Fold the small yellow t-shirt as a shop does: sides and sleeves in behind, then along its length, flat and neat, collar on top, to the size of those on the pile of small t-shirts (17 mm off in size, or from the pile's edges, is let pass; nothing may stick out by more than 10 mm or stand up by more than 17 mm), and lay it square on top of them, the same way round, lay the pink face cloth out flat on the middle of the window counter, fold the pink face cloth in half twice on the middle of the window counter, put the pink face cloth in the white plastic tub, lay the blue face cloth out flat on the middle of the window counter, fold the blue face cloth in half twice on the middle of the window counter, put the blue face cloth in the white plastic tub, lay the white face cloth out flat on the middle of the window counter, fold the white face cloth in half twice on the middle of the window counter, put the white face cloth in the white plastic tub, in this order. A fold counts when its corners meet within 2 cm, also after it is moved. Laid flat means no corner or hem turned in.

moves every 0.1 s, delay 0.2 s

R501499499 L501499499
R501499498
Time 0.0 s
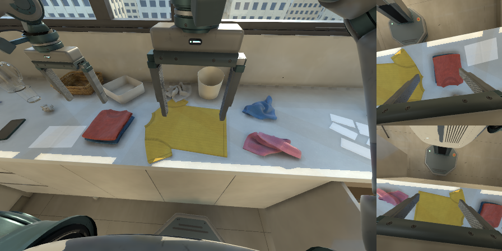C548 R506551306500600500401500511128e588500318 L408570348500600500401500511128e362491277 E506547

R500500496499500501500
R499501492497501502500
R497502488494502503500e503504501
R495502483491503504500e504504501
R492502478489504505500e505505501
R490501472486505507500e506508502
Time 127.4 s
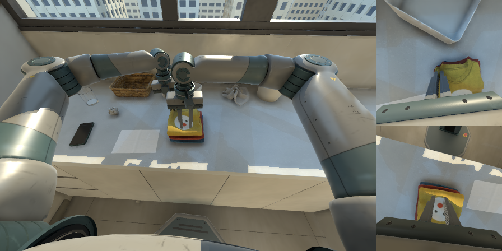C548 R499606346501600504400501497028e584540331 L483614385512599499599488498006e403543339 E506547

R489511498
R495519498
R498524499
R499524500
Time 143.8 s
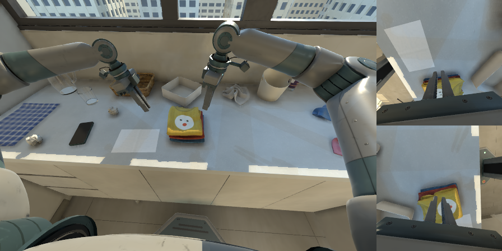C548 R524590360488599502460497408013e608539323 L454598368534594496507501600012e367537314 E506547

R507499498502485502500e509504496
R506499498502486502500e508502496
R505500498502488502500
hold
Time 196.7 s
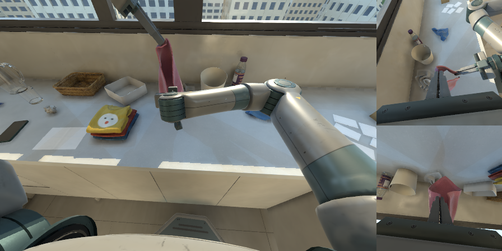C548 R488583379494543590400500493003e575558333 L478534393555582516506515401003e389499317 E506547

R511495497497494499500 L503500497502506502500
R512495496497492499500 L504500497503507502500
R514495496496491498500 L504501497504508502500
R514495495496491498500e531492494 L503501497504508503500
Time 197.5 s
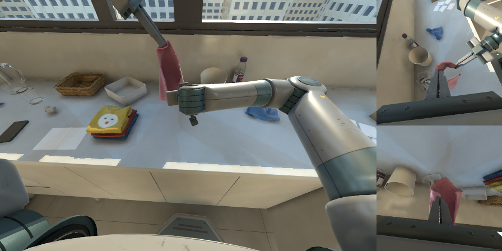C548 R495582377482549585403502478003e589555330 L479536392554583513491521403003e391500318 E506547

R519492496494488498500 L505501497505511504500
R519492495494487497500 L505502496505512504500
R520491495494487497500 L505503495506512504500
R520490495494486497500 L505504495506513504500
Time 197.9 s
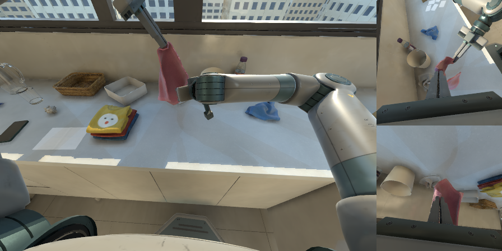C548 R500579376472555578406503465003e602550326 L481536391552585511478526406003e392500320 E506547

R520490496494486497500 L505504495506513504500
R521490496493486498500 L505504495506513504500
R521490496493486497500 L505504495506513505500
R521489496493485497500 L505505495506514505500
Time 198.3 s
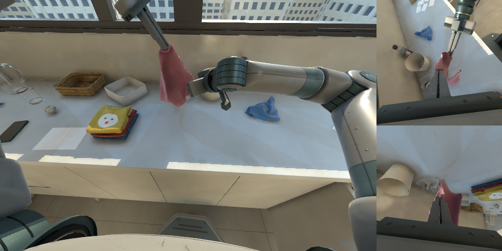C548 R507577375463562569413503450003e614546321 L482538390549587509463531412003e394501321 E506547

R521488496493485497500 L505505495506514505500
R521488497493485497500 L505505495507514504500
R520488497493485495500 L505505494506516505500
R520487498494485493500e509483491 L505505494506518505500e512501507
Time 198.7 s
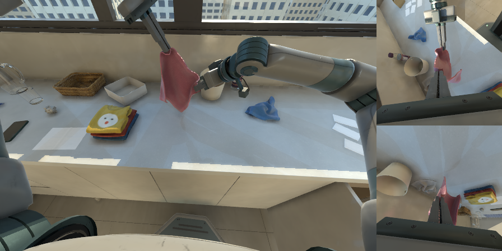C548 R514573374454569556423501436003e624542314 L483540389546589508448534422003e396501322 E506547

R520487498495485491500 L505506494505519506500
R520487498495485490500 L504506494505520506500
R519487498496485489500 L505507494504520506500
R518486499496486489500 L505507494504519506500
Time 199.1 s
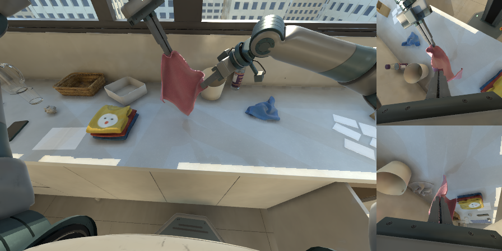C548 R521569373451576543436502423003e629537310 L485542387542591505431535436003e398502324 E506547

R518486499496486490500 L505507494504519505500
R517487500495486490500 L505507494505518505500
R517486500495486491500 L505508494505518505500
R517487500496487491500 L504508494504517505500e513501506
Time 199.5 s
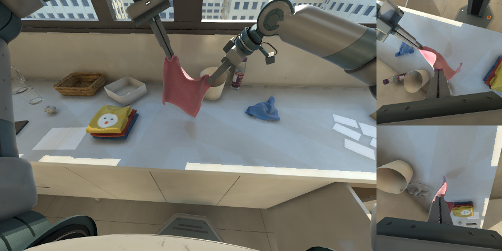C548 R527565373455584531450505414003e627532310 L487545386536593501417533456003e402503327 E506547

R516487500496488491500 L504507494504517505500
R515487501496488491500 L504507494504516505500
R514487501496489491500 L504507494504516505500
R513488501497489492500 L503507494503515504500
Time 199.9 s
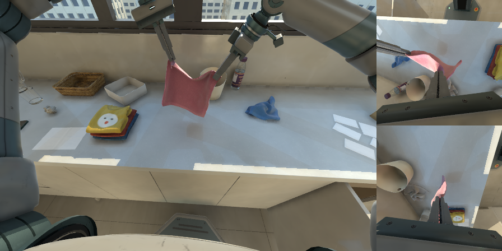C548 R532561374460590519464504407003e624528311 L488547384531595499408530475002e406503328 E506547

R512488502497490492500 L503507495503514504500
R512489502497490493500 L503506495503513504500
R511489501497491493500 L504506495503512504500
R511490501498492494500 L504505495503511503500
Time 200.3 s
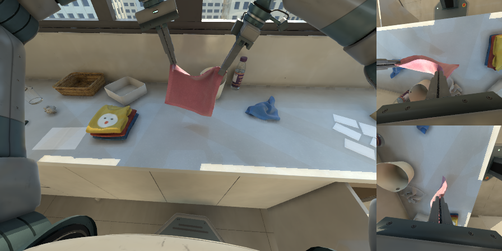C548 R537557375466594510477503403003e619524314 L489550383526597498404525493002e408503330 E506547

R509490500498493494500 L503505495503510503500
R508492500498493495500 L502504495502509502500
R505494500
hold
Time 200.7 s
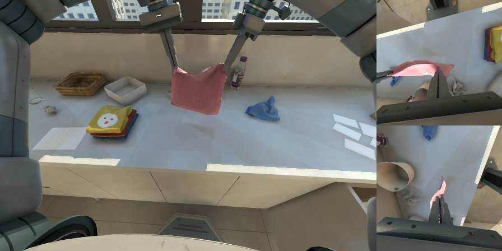C548 R540554375472596505486501401003e615520315 L490552381521598498403522506002e410504331 E506547

hold
hold
hold
L500499499501501500500
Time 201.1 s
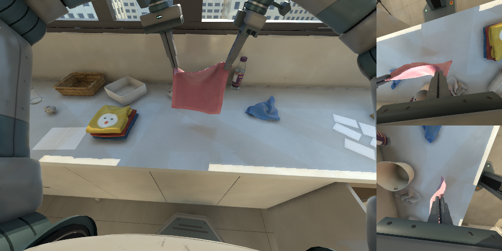C548 R541553376474597503489500401003e613519316 L491553381521598497403521510002e411504331 E506547

hold
hold
L500499498500500500500
hold
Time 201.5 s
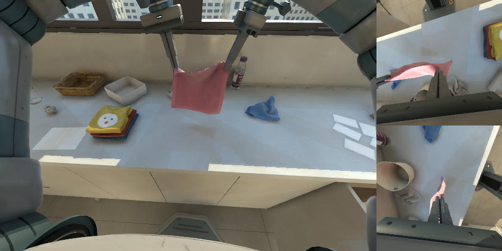C548 R541553376474597503489500401003e613519316 L491553381521598498403521510002e411504331 E506547

hold
L500499499
hold
hold
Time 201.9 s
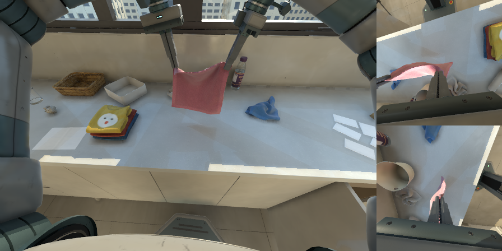C548 R541553376474597503489500401003e613519316 L491553381521598498403521510002e411504331 E506547

hold
hold
hold
R500499500 L499499500
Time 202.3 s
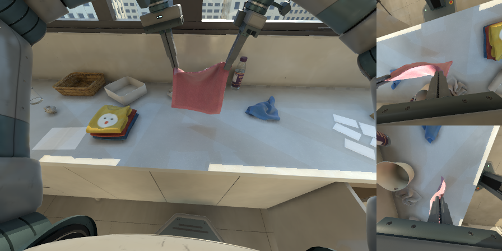C548 R541553376474597503489500401003e613519316 L491553381521598498403521510002e411504331 E506547

R500501507e492498504 L497501507
R499503515500500499500 L494502515
R499505521 L492505521e511505507
R498507524500500498500 L491506523
R498509522 L491508522
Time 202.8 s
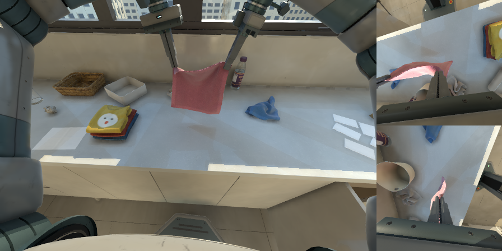C548 R541553378474597503489500401003e611519317 L490553383521598498403521510002e411505332 E506547

R498510519501500498500 L492509519
R499512513501500498500 L493510514
R499514506501500498500 L495512509501500501500
R499517497501500498500 L497516501
